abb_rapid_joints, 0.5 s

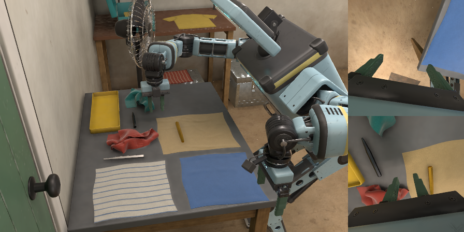R joints 130 20 -85 82 -87 98 -28, 576 -83 845, -1 0 -100, -100 -1 1, 36. L joints 73 116 -35 123 110 -83 17, 332 498 875, 0 0 -100, 0 -100 0, 110. Torso joints 253. Base. Camera 692 1115 1554, -13 -84 -53, -99 17 -2
T_ROB_R: MoveAbsJ [130.1,20.1,-84.5,82.4,-86.8,97.8,-27.7], vmax, fine, tool0;
T_ROB_R: g_MoveTo 36.0;
T_ROB_L: MoveAbsJ [73.4,116.1,-34.5,123.3,110.2,-83.3,16.6], vmax, fine, tool0;
T_ROB_L: g_MoveTo 110.0;
Set_torso [253.0];
Set_base [0.0,0.0,0.0];

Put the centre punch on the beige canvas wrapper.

T_ROB_R: MoveAbsJ [129.8,18.4,-85.1,66.8,-89.2,97.2,-41.9], vmax, fine, tool0;
T_ROB_R: g_MoveTo 37.9;
Set_base [-0.1,-0.3,0.0];
